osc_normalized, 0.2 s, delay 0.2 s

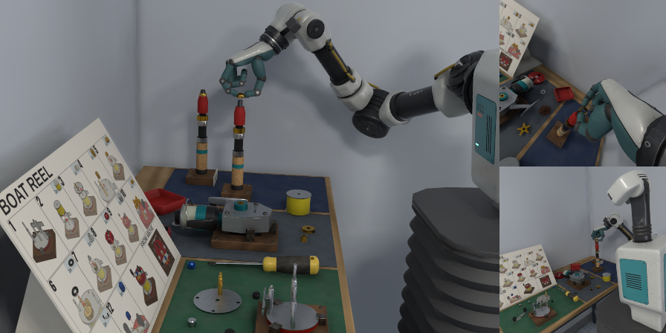R 519 -364 1044, 9 22 -97, 99 7 11, 6, tips 17 31 107, 18 60 109, 6 44 67, -10 41 60, -22 40 54. Base. Camera 564 1038 1334, -5 -95 -31, -100 4 4

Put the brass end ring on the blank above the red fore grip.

[-0.001, -0.001, -0.026, 0.000, 0.000, 0.000, 1.00, 0.000, 0.000, 0.000, 0.000, 0.000, 0.000, 0.000, 0.000, 0.000, 0.000, 0.000, 0.000, 0.000, 0.000, 0.000, 0.000, 0.000, 0.000]
